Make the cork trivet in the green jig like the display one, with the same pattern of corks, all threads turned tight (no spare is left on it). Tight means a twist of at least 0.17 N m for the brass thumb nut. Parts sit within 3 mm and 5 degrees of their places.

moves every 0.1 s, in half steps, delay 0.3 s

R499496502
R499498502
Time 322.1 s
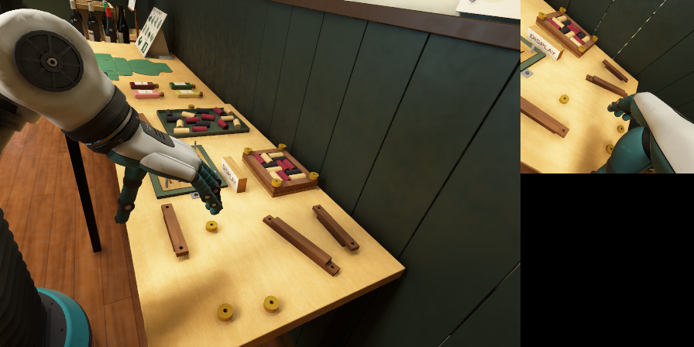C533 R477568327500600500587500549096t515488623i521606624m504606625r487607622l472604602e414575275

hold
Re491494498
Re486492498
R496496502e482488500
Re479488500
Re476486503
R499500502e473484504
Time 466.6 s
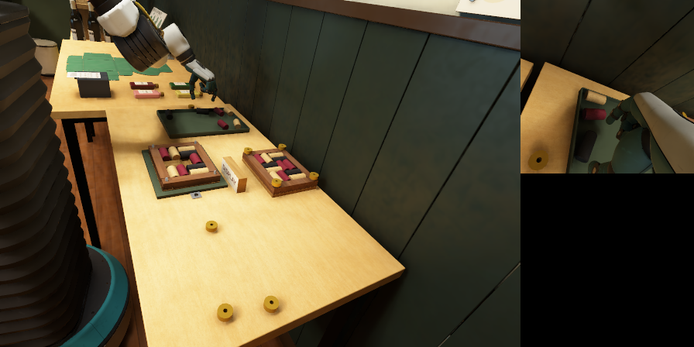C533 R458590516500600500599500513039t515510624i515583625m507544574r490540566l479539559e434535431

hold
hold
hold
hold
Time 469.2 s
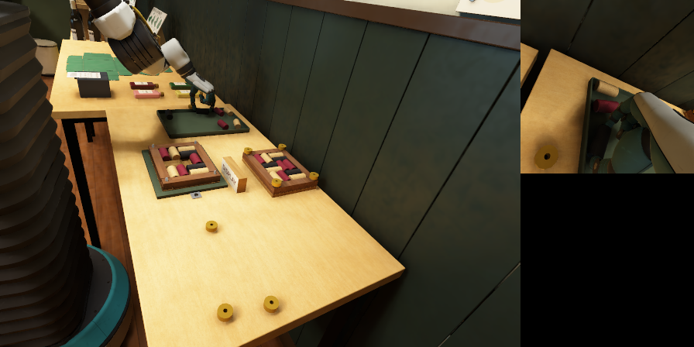C533 R459601514500600500599500512028t515516624i515575625m507544573r490540565l479539559e431538430

R446466447499474507500m500500497r500500497l500500498
R421484420497460510500
R405496405495452512500m500500497r500501497l500501498
R402496402495450512500
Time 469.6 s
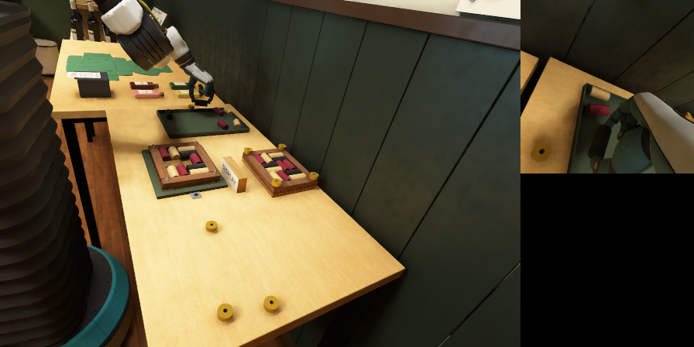C533 R456591511499600500598501518027t515517624i515574625m507544568r490540561l479540555e441531423

R401498404493448512500m500500497l500501498
R399500405493448512500r499501498l500501498
R401500409491450511500
R410500417491456511500m500501499
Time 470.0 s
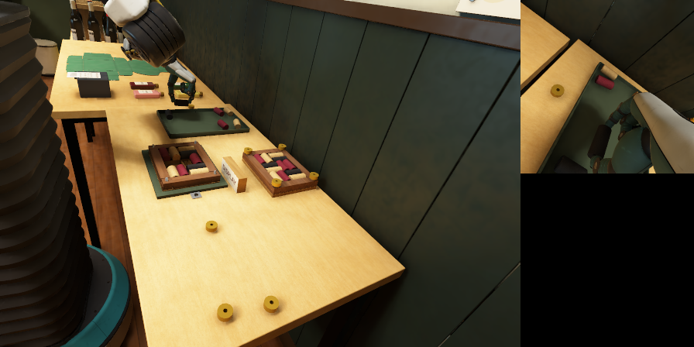C533 R441590495493600497589508544027t515517624i515574625m507544566r490541558l479541553e448526409

R442498448494472508500r500502499
R474500478497488503500
hold
hold
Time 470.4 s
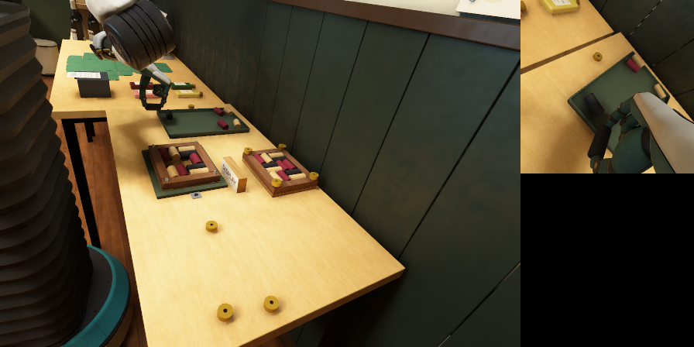C533 R422589476489599488569516570027t515517624i515574625m507544564r490542556l478542551e445525392

hold
hold
hold
R494498500
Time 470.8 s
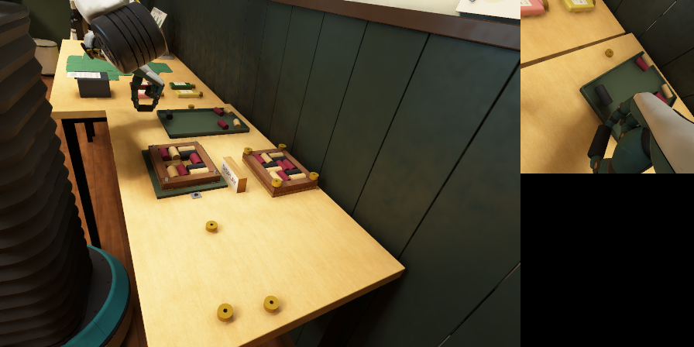C533 R419590473488598486565518574028t515517624i515574625m507545563r490543556l478542551e444526389

hold
hold
hold
B498499496
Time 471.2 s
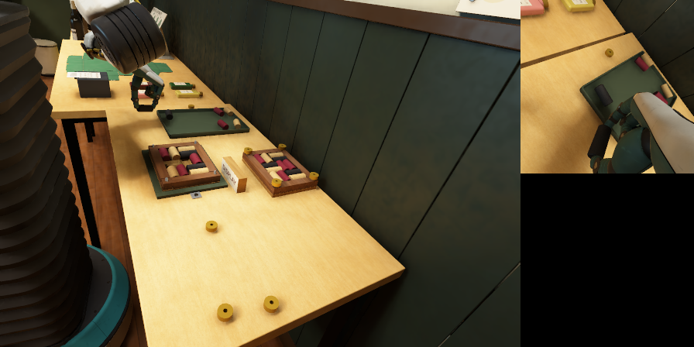C533 R419590473488598487565518574028t515517624i515574625m507545563r490543556l478542551e443526389

B491497484
B481494467
B472492452
B465490441
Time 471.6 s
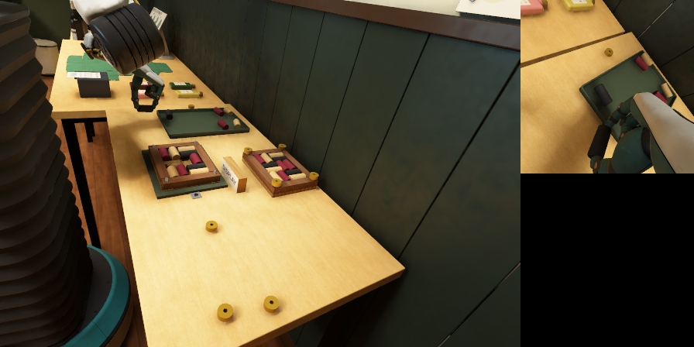C533 R421590471488598486567518572028t515517624i515574625m507545563r490543556l478542551e444526386

B461489434
B461489433
B463490436
B468491444
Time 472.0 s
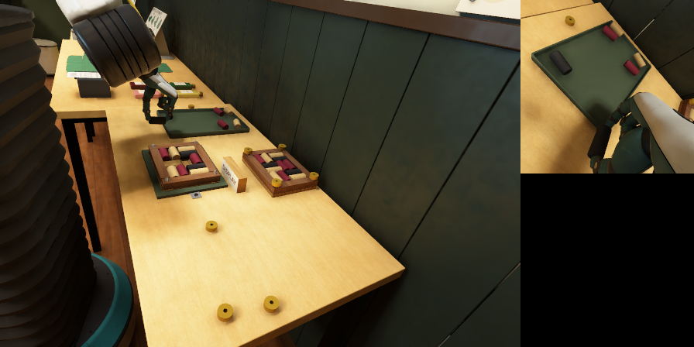C533 R438590449486598488576518562028t515517624i515574625m507545563r490543556l478542551e448526366

B475493457
B485495474
B495498490
hold
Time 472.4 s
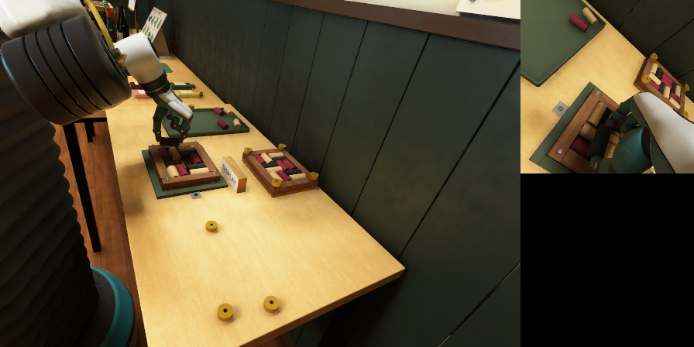C533 R455590415484598492587518547028t515517624i515574625m507545563r490543556l478542551e448527328

hold
hold
hold
hold
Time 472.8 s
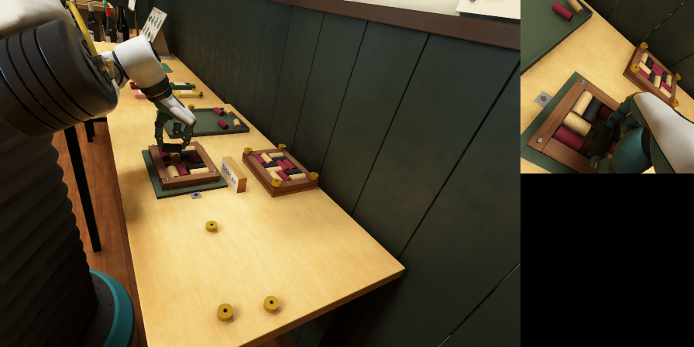C533 R456590414484598491587518545028t515517624i515574625m507545563r490543556l478542551e448527326

hold
R497498503
hold
hold
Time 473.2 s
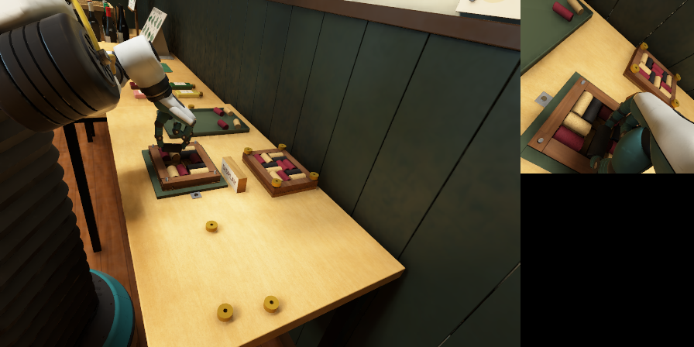C533 R456590412484598492587518545028t515517624i515574625m507545563r490543556l478542551e449526325

hold
R499500502
R500506503500500497500
R502524504
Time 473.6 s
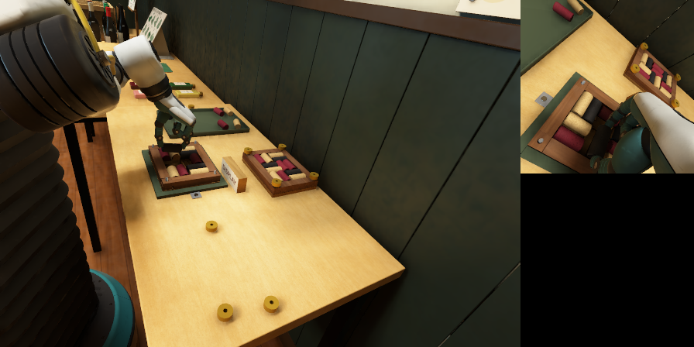C533 R456590413484598492587518545028t515517624i515574625m507545563r490543556l478542551e449526325

R499538504501500498500
R496530505
R497512503
hold
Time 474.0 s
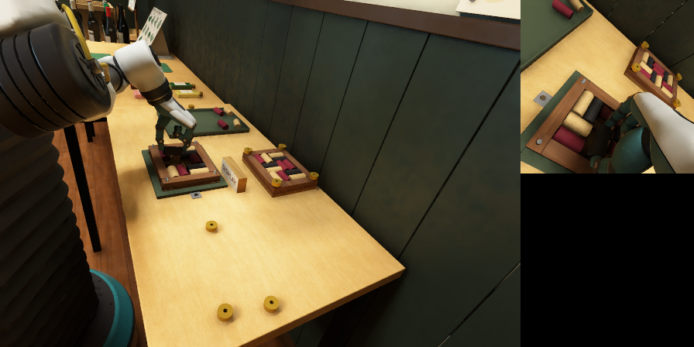C533 R457594413485599492588517545028t515517624i515574625m507545563r490543556l478542551e444530326

R499498502
hold
R497500500
R499502502500498500500
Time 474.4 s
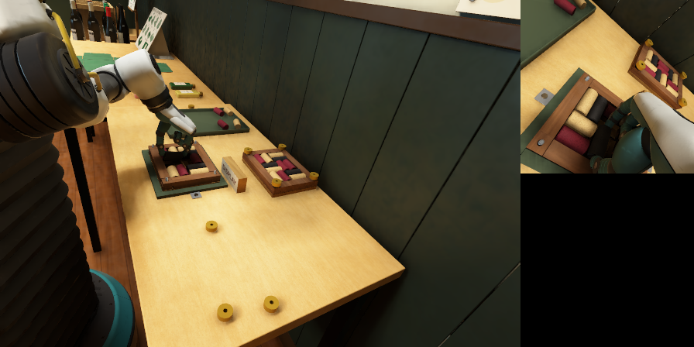C533 R457596413485599492588517545028t515517624i515574625m507545563r490543556l478542551e442531326

R500506500
R500508500
R499508502
R497508503
R497506503
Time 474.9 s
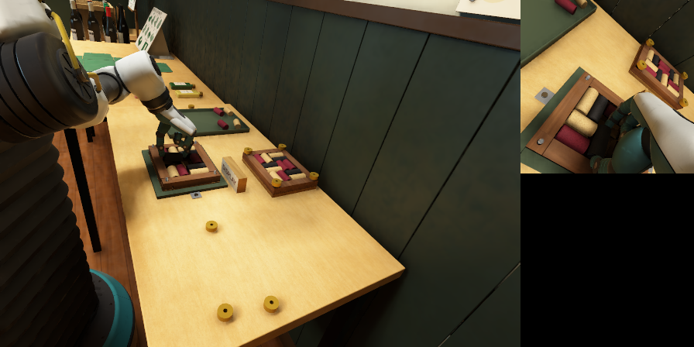C533 R457597413485599492587517546028t515517624i515574625m507545563r490543556l478542551e442531325

hold
hold
hold
hold
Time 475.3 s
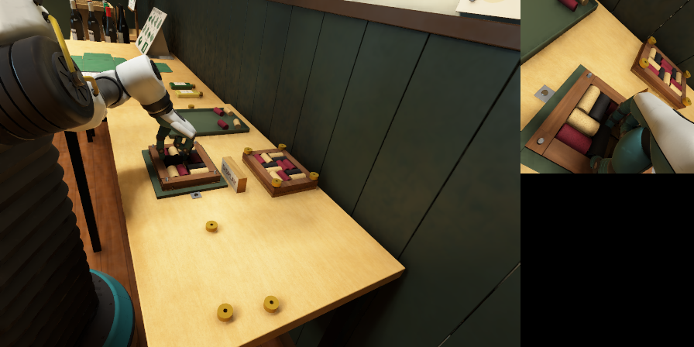C533 R457599413485599492587517546028t515517624i515574625m507545563r490543556l478542551e440532326

hold
R499498502
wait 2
R499498502t500511498i501490498
Rt499500500i500499500
Rt500498500i500502500
R499496502t500496500i500504500
Rt500493500i500508500m500499503r500499502l500499501
Rt501494500i501508500m500500506r500496503l500499503
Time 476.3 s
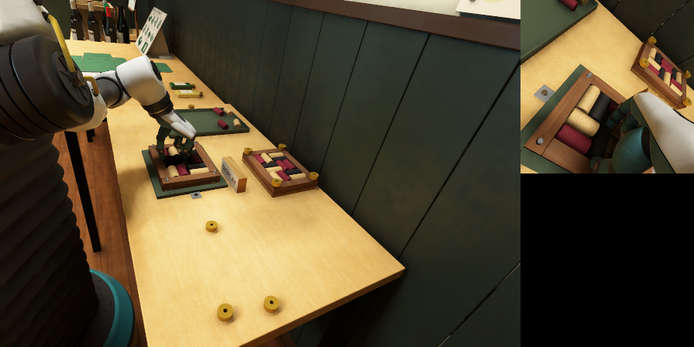C533 R457599413485599492587517546030t514515624i514576625m507545563r490543556l478542551e441532326

Rt501497500i501505500m500500506r500499505l500499503
Ri500501500m500500506r500499504l501499506
R499490504498498499500t500501500m500499505r500501505
R499474504m499499504r500499505l501499504
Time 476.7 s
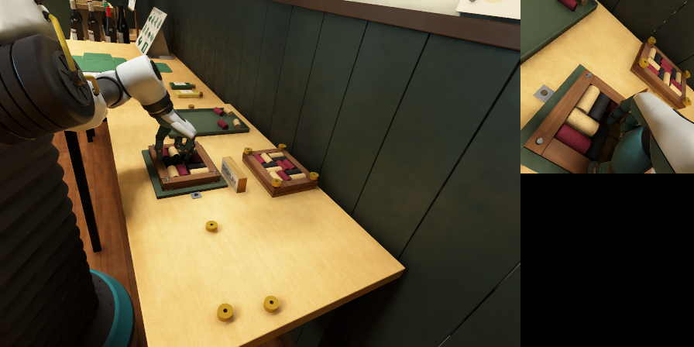C533 R457599413485599492587517546040t515509624i515583625m507544567r490541558l478541553e441532326

R504466517500492497500r500499504l500499502
R512470536498484496500r500500502
R526480569496470492500m500500501r500500501l500500501
R540490604492456488500
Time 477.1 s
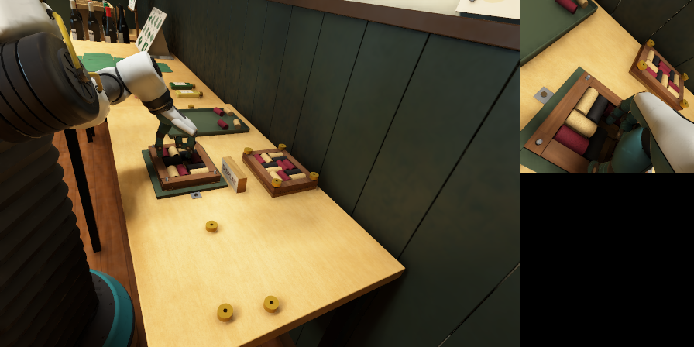C533 R458595414486599492586516548039t515510624i515583625m506543573r490540565l479539559e444530326

R551496629493444484500
R553498636494438482500
R553498633497438482500
R553496633498438480500
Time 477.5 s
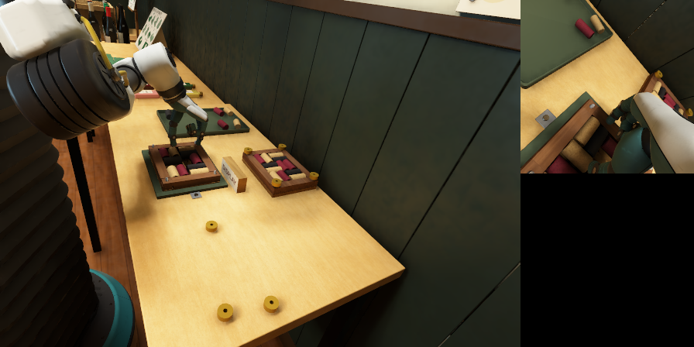C533 R464593428494599486574514565038t515510624i515583625m506543574r490540566l478539560e447533335

R551498629500438482500
R551498626503438481500
R550498621504442483500
R547498615506444484500
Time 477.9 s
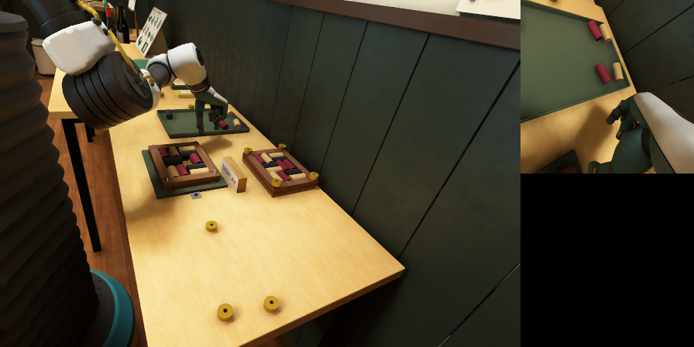C533 R477593458515598485538508592039t515510624i515583625m506543574r490540566l478539560e447541363

R543498607507448485500
R541498594509452486500
R532500577508460491500
R523504553506472492500
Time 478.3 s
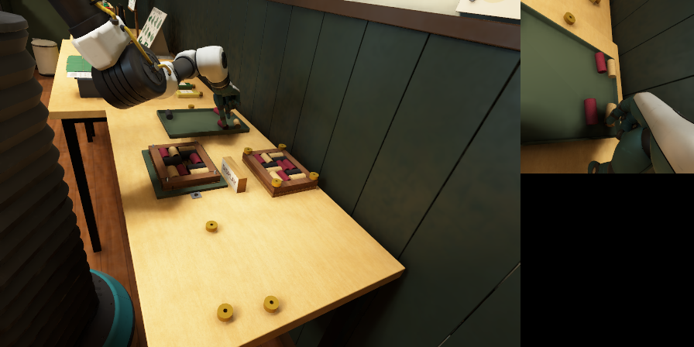C533 R487593481529596496501504600039t515510624i515583625m506543574r490540566l478539560e446539385

R511510530504484495500
R504516511
R499512502
R497506497
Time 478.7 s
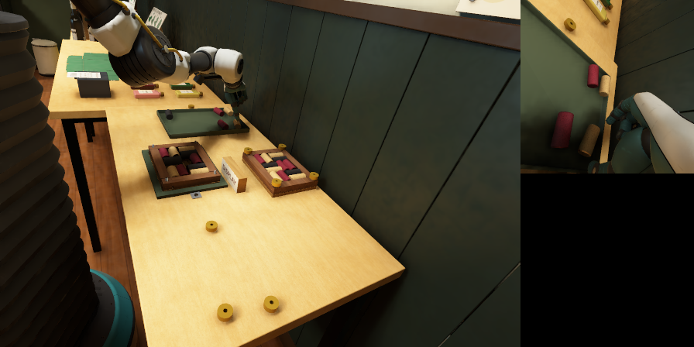C533 R493595494534594506480501598039t515510624i515583625m506543574r490540566l478539560e446534398

hold
hold
hold
hold
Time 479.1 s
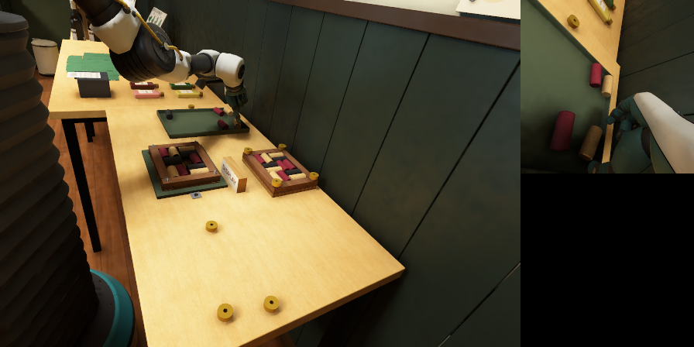C533 R493597494534594507480500598039t515510624i515583625m506543574r490540566l478539560e445534400

hold
R498494496
R498494493
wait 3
R497514500t500506500i500494500
R497528503t500501500i501498500
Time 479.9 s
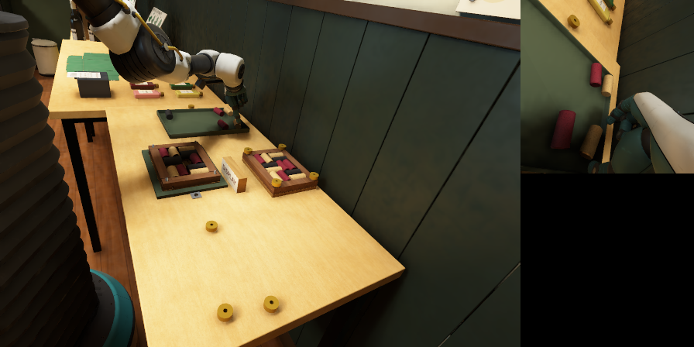C533 R493596494534594507480500598039t515510624i515583625m506543574r490540566l478539560e445534399

R497526503t500507500i501493500m500500499r500500499l501500499
R499510502t500503500i500495500m500501500r500500501l501500500
Rt500505500
Rt500499500i500499500r500500501
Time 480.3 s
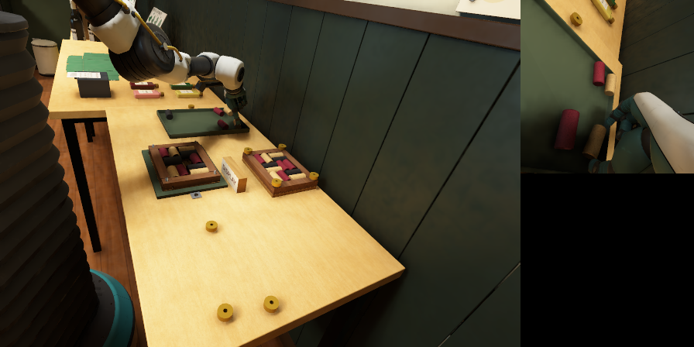C533 R493600494534594507480500598034t515513624i515580625m506543574r490540566l478539560e444534402

Rt501506499i501493499m500500499r500500499l500500499
Rt501514498i502485497m500500497r500500497l500500497
Rt501520497i502480496
R497492497m500500497r500500497l501500497
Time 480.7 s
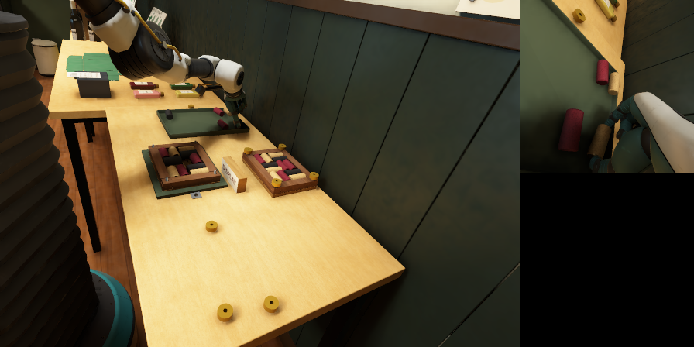C533 R493601494534594507480500598030t515515624i515576625m506544574r490540566l479539559e444534402

R497472497t501521496i502480496m500500497r500500497l501500497
R498450496m500500497r500500497
R494438485500504500500m500500497r500500497l500500498
R489442470497512503500m500500497r500500497l500500498
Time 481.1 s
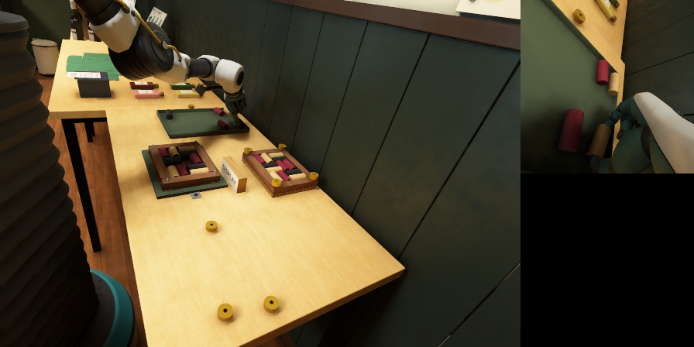C533 R493600494534594507480500598027t515517624i515574625m506544570r490540562l479539556e444534401

R477464444496524507500
R469480422495536509500m500500497r500501498l500501498
R460494404494544510500
R457496396495548512500t502521496m500500497r499501498
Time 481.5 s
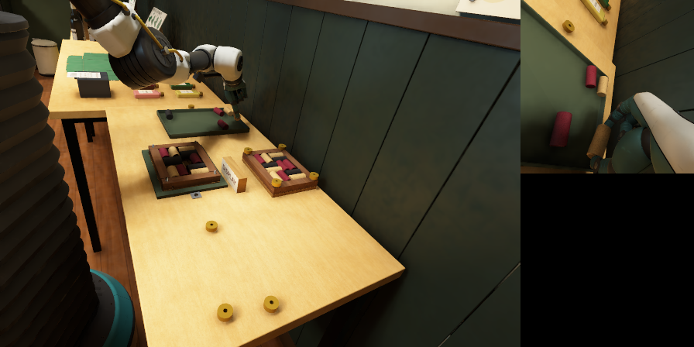C533 R492591491533594504485501599027t515517624i516574625m506544567r491540559l479539553e447535395

R458498389496550515500
R456498385496552515500m500501499r499501499l500501499
R454498380497554516500
R452498376497556516500
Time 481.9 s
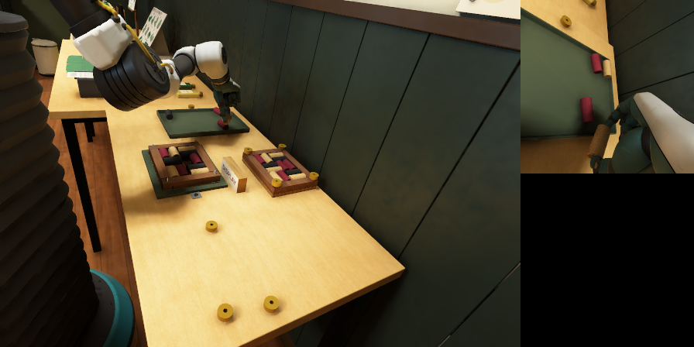C533 R483590468523597491518504598027t515517624i516574625m506544563r490541557l479540552e449540371

R454498375499556517500r500502499l500501500
R455498376500556518500
R455500376501554517500
R455500379503554515500
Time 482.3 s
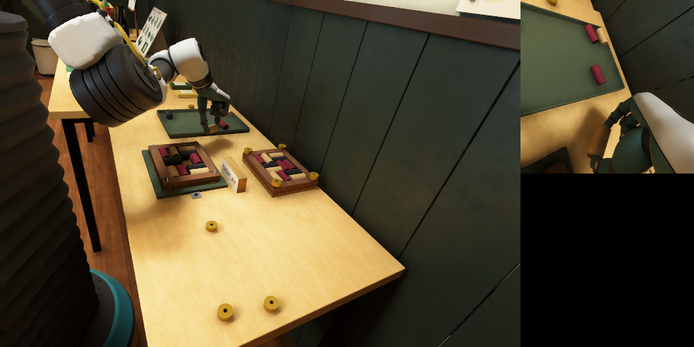C533 R474589444508598485552509585028t515517624i516574625m506545563r490542556l478541551e452535350

R454500380503554515500
R456502387506550515500
R467512415504536511500
R480520449502522507500
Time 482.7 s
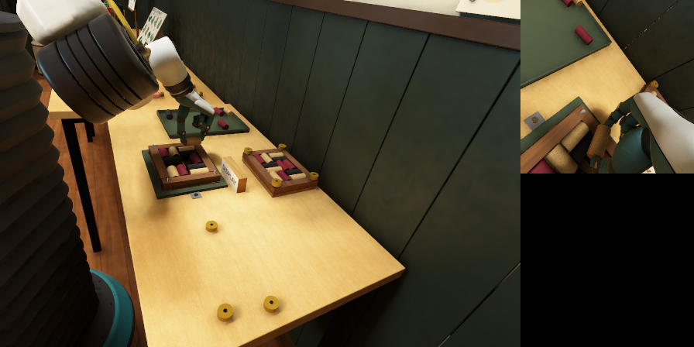C533 R466590423494599487576513564028t515517624i516574625m506545563r490543556l478542551e456526335

R489528483
R495530496499504502500
R497522503
hold
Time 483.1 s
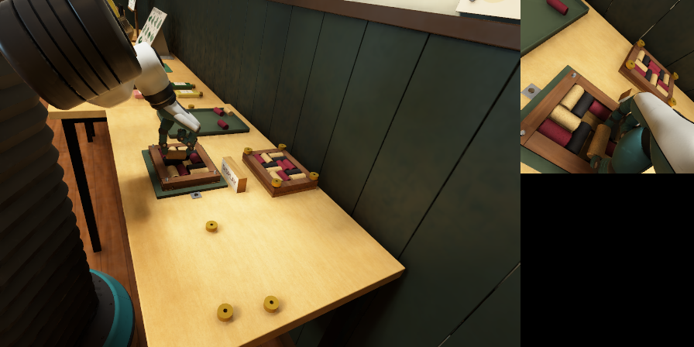C533 R460592407485599492587517547028t515517624i516574625m506545563r490543556l478542551e456517323

hold
hold
hold
hold
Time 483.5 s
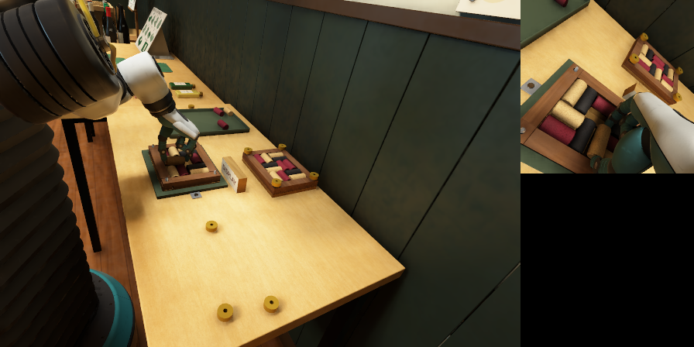C533 R460596407485598492587518546028t515517624i516574625m506545563r490543556l478542551e451522322

R499500504
R498500506
hold
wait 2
R498498499501500498500
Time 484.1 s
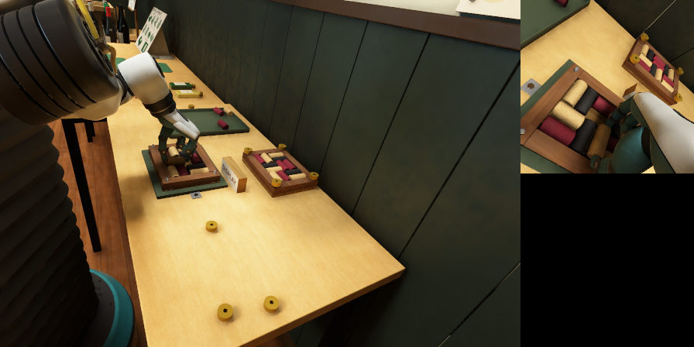C533 R460596408484598492587518546028t515517624i516574625m506545563r490543556l478542551e450523322

R498500499503500497500
R498504499
R499508502
R497508503t503521496
R497508503
